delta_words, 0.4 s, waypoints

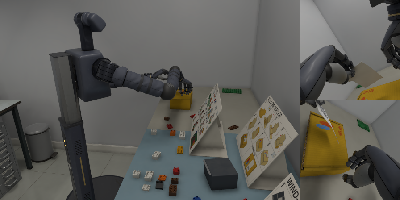R 212 591 1656, 4 100 4, 69 -6 72, 21, tips 15 29 125, 21 65 125, 4 65 125, -12 66 122, -28 67 109. L 130 511 1783, 87 50 5, -49 87 -3, 0, tips 15 -42 123, 20 -53 125, 3 -53 125, -12 -48 121, -27 -49 110. Base. Camera 726, -2 36 93, 100 5 0

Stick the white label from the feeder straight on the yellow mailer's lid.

R right 0 tipaway 0 open 1t500500500i500500501m500500499r500501500l500501500 L right 21 down 7 near 7 cw 9t500490496i500509496m501504499r499500500l500500500 B500500501
